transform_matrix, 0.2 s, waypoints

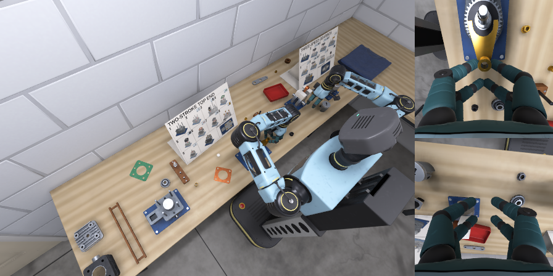R 319 -419 182, 0 0 -100, -8 100 0, 23, tips 19 -20 131, 19 19 131, -19 20 131, -19 -20 131. L 319 -92 108, 1 14 -99, 100 -5 0, 15, tips 18 17 131, 19 -15 130, -19 -6 127, -19 6 127. Base. Camera 159 538 1068, 34 -31 -88, -61 -79 4
right matrix: -0.997 -0.081 0.000 0.319 -0.081 0.997 -0.003 -0.419 0.000 -0.003 -1.000 0.182; gripper: 0.023; thumb: 0.019 -0.020 0.131; index: 0.019 0.019 0.131; middle: -0.019 0.020 0.131; ring: -0.019 -0.020 0.131
left matrix: 0.052 0.999 0.005 0.319 0.989 -0.052 0.140 -0.092 0.140 -0.002 -0.990 0.108; gripper: 0.015; thumb: 0.018 0.017 0.131; index: 0.019 -0.015 0.130; middle: -0.019 -0.006 0.127; ring: -0.019 0.006 0.127
base: 0.000 0.000 0.000

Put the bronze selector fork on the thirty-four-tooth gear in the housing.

right matrix: -0.997 -0.082 0.000 0.319 -0.082 0.997 -0.003 -0.419 0.000 -0.003 -1.000 0.182; index: 0.019 0.020 0.131
left matrix: 0.052 0.999 0.011 0.320 0.988 -0.053 0.146 -0.091 0.146 0.004 -0.989 0.084; gripper: 0.001; thumb: 0.018 0.004 0.126; index: 0.018 0.003 0.122; middle: -0.019 0.002 0.123; ring: -0.019 -0.002 0.123
